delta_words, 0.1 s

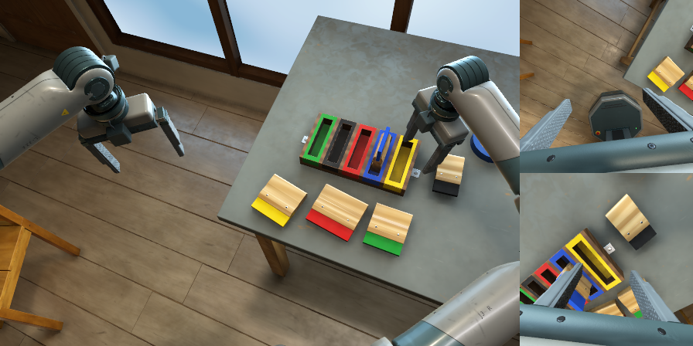R 253 921 500, -12 99 -3, 33 1 -94, 84. L -339 726 425, 0 100 0, 98 0 21, 128. Camera 1837, -12 88 45, 99 14 0

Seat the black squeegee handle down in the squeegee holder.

R right 21 down 12 near 15 tipaway 5 ccw 12 tipright 12 open 1 L right 0 tipaway 0
